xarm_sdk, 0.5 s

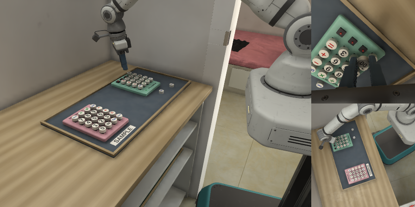R 670 -146 83, -15 -10 -98, 57 -82 -1, 19. Base. Camera 278 765 482, 22 -83 -51, -96 -28 4
arm.set_servo_cartesian([670.0, -145.9, 82.7, -179.5, 10.4, 34.9])
arm.set_gripper_position(146)
base.move(0.0, 0.0, 0.0)

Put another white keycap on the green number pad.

arm.set_servo_cartesian([670.0, -145.9, 49.9, -179.5, 10.4, 34.9])
arm.set_gripper_position(1)
base.move(0.1, 0.0, 0.0)
